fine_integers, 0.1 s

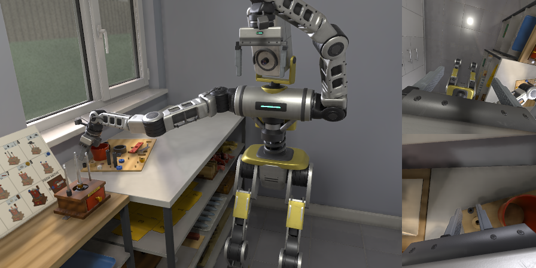R 261 -807 65, 13 -45 -88, -97 -26 0, 32. L 404 13 485, 0 0 -100, 0 -100 0, 110. Base. Camera 1306 192 624, -88 -35 -33, -36 93 -3
26142,-80693,6483,22169,-16975,5587,3228,40351,1345,48529,31404,10,13,11000,0,0,0

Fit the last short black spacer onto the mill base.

26142,-80692,6227,22167,-16977,5583,3228,40349,1342,48529,31405,9,14,11000,-8,0,0
